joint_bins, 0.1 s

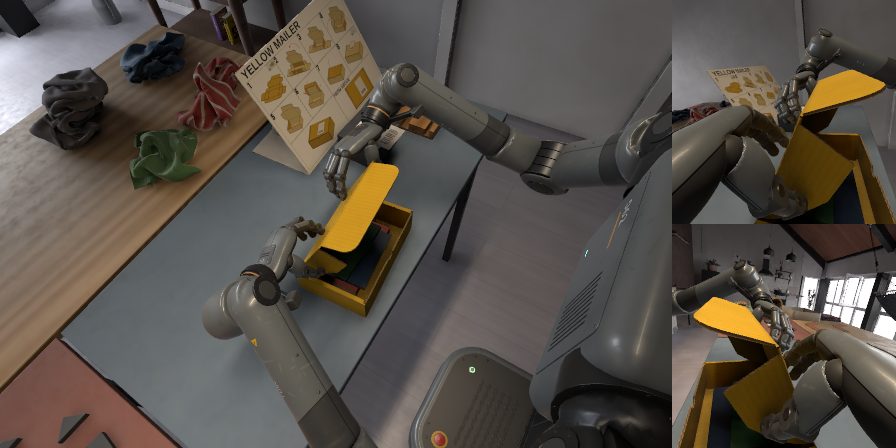R joints 23 24 -2 98 89 -89 -24, 532 -107 137, -32 53 -78, 48 80 35, 58, tips 17 9 124, 27 84 125, 6 83 125, -15 79 121. L joints 19 25 -10 107 83 -77 -14, 523 54 132, -26 -56 -78, -59 74 -33, 59, tips 17 -8 124, 27 -84 125, 6 -83 125, -16 -81 121. Torso joints 662. Base. Camera 230 311 794, 37 -41 -83, -83 -55 -10

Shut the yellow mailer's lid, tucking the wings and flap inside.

128 128 128 128 128 128 128 116 128 127 128 128 128 128 128 128 128 128 128 128 128 128 128 128 128 128 128 108 128 131 129 128 127 129 128 128 128 128 128 128 128 128 128 128
